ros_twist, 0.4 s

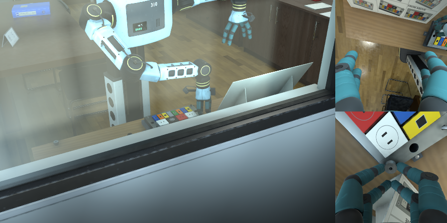R 387 117 59, 6 5 -100, -67 75 0, 17, tips 17 -17 131, 19 16 131, -19 7 130, -19 -7 130. L 322 361 337, 0 0 -100, 0 -100 0, 112, tips 19 66 131, 19 -66 131, -19 -66 131, -19 66 131. Base. Camera 1537 -896 966, -71 49 -51, 59 81 -3

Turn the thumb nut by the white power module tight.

right_twist: {linear: {x: 0.000, y: 0.000, z: 0.000}, angular: {x: 0.00, y: 0.00, z: 0.00}}
right_gripper: {position: 0.035}
right_thumb: {thumb_x: 0.004, thumb_y: -0.021, thumb_z: 0.002}
right_index: {index_x: 0.000, index_y: 0.019, index_z: 0.001}
right_middle: {middle_x: 0.000, middle_y: 0.037, middle_z: 0.002}
right_ring: {ring_x: 0.000, ring_y: -0.037, ring_z: 0.002}
left_twist: {linear: {x: 0.000, y: 0.000, z: 0.000}, angular: {x: 0.00, y: 0.00, z: 0.00}}
left_gripper: {position: 0.112}
left_thumb: {thumb_x: 0.000, thumb_y: 0.000, thumb_z: 0.000}
left_index: {index_x: 0.000, index_y: 0.000, index_z: 0.000}
left_middle: {middle_x: 0.000, middle_y: 0.000, middle_z: 0.000}
left_ring: {ring_x: 0.000, ring_y: 0.000, ring_z: 0.000}
cmd_vel: {linear: {x: 0.000, y: 0.000}, angular: {z: 0.000}}
